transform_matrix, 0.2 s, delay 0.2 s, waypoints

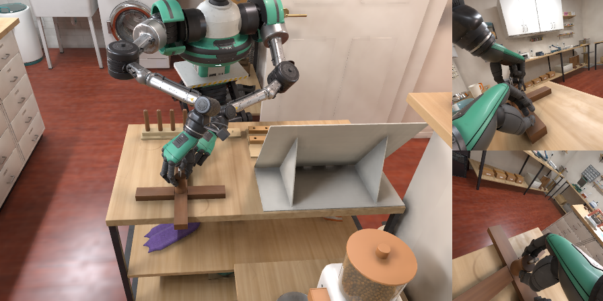R 592 -355 68, 0 0 -100, 19 -98 0, 22, tips 14 29 124, 24 67 125, 6 66 125, -10 42 56, -22 41 51. L 499 -322 38, 5 -62 -78, -76 49 -43, 4, tips 15 -38 124, 24 -57 125, 6 -57 125, -10 -40 66, -22 -39 59. Base. Camera 1338 -581 757, -71 35 -61, 42 91 3
right matrix: 0.981 0.192 -0.001 0.592 0.192 -0.981 0.005 -0.355 0.000 -0.005 -1.000 0.068; gripper: 0.022; thumb: 0.014 0.029 0.124; index: 0.024 0.067 0.125; middle: 0.006 0.066 0.125; ring: -0.010 0.042 0.056; little: -0.022 0.041 0.051
left matrix: -0.649 -0.759 0.047 0.499 -0.614 0.487 -0.621 -0.322 0.449 -0.432 -0.783 0.038; gripper: 0.004; thumb: 0.015 -0.038 0.124; index: 0.024 -0.057 0.125; middle: 0.006 -0.057 0.125; ring: -0.010 -0.040 0.066; little: -0.022 -0.039 0.059
base: 0.000 0.000 0.000

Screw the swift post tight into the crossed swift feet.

right matrix: 0.865 -0.502 -0.008 0.594 -0.502 -0.865 0.004 -0.356 -0.008 0.000 -1.000 0.068; gripper: 0.007; thumb: 0.018 0.044 0.120; index: 0.022 0.058 0.123; middle: 0.006 0.060 0.123; ring: -0.011 0.043 0.056; little: -0.021 0.041 0.052
left matrix: -0.648 -0.761 0.044 0.500 -0.619 0.492 -0.612 -0.322 0.444 -0.423 -0.790 0.030; gripper: 0.019; thumb: 0.010 -0.023 0.126; index: 0.024 -0.056 0.125; little: -0.021 -0.039 0.060
